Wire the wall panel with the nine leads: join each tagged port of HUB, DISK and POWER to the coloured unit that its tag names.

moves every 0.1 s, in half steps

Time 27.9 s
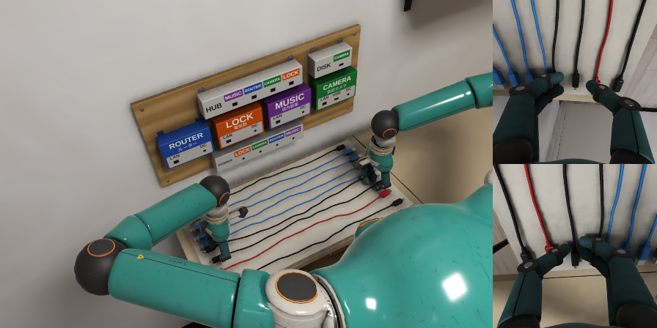C546 R572739453499600504456496590013t500484646i512514647m488514646e644655446 L462733401490599500540504408033t500526645i512476647m488475647e427651343

R500506500
hold
hold
Rt500492500i500508500m500510500
Rt500488500i500511500m500514500
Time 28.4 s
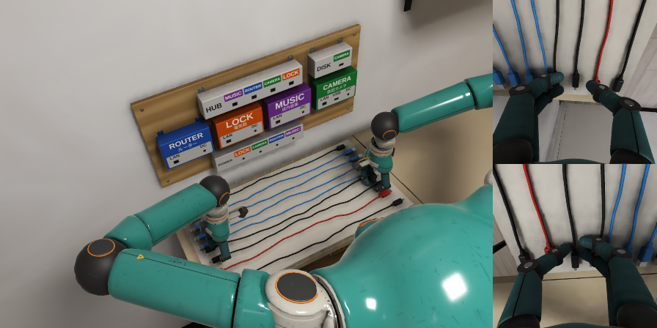C546 R572739453498600504456496590014t500484646i512515647m488515646e644655446 L462733401490599500540504408033t500526645i512476647m488475647e427651343

Rt500487500m500513500
Rt500489500m500507500
Rm500503500
Rt500495500
Rm500499500
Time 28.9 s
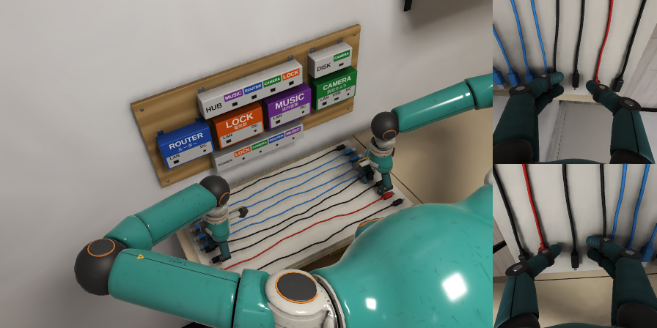C546 R572739453499600504456496590039t500470645i512525647m488527646e644655446 L462733401490599500540504408033t500526645i512476647m488475647e427651343

Rt500499500
Rt500501500
Rt500502500
Rt500503500
Rt500503500
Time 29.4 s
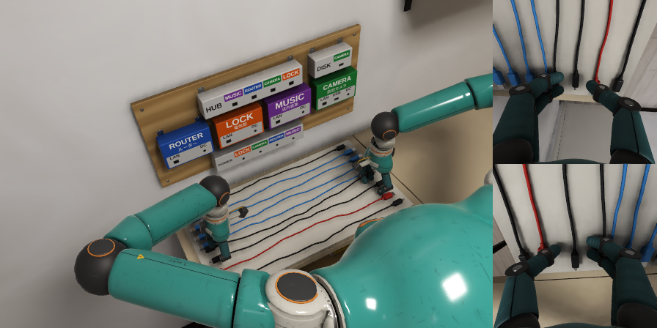C546 R572739453499600504456496590038t500470645i512525647m488526646e644655446 L462733401490599500540504408033t500526645i512476647m488475647e427651343

Rt500503500
Rt500503500
R500496500
R499488498t500502500
R505474502503500496500
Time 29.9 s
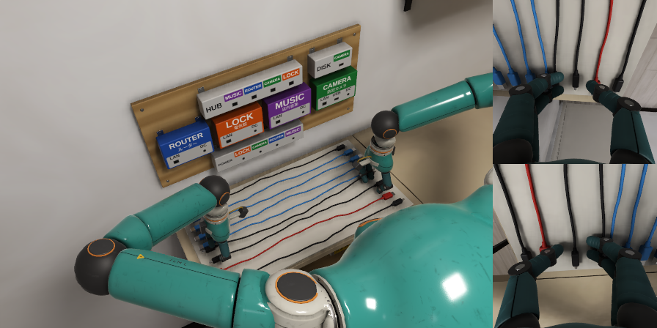C546 R573738452499600504456496590034t500474645i512525647m488526646e644654446 L462733401490599500540504408033t500526645i512476647m488475647e427651343

R514464506505500488500
R514466506506500486500t500499500
R508482503504500489500
Re495490503
hold
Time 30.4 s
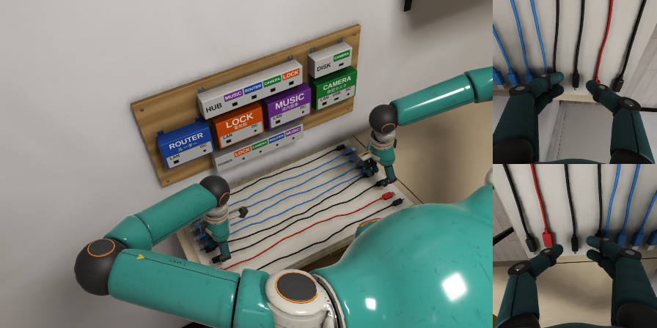C546 R575732454507599508456496590035t500473645i512525647m488526646e643651446 L462733401490599500540504408033t500526645i512476647m488475647e427651343

R501500502
hold
hold
R500504500t500504500i500495500m500496500 L498504501t500495500i500505500m500505500
R501506502 L497506499
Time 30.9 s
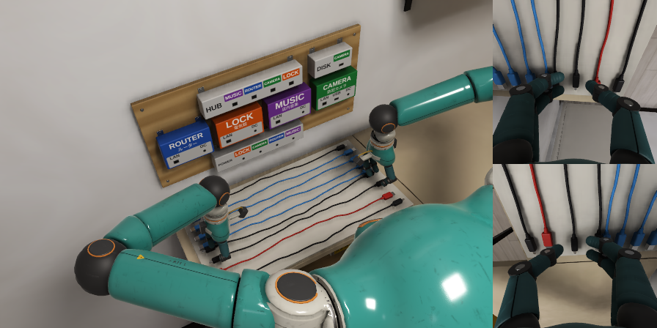C546 R575732454507599508456496590032t500475645i512523647m488524646e643650446 L462734401490599500540504408029t500524645i512477647m488477647e427651343

R503508501t500504500i500495500m500496500 L496508497t500495500i500505500m500505500
R504510500t500504500i500496500m500496500 L496510496t500498500i500501500m500502500
R505512502t500504500i500497500m500496500 L496512497500498500500t500495499i500504499m500504499
R504512503t500502500m500499500 L496514497t500498500i500501500m500501500
R504516503t500505499i500496499m500497499 L497518499t500496499i500504499m500504499
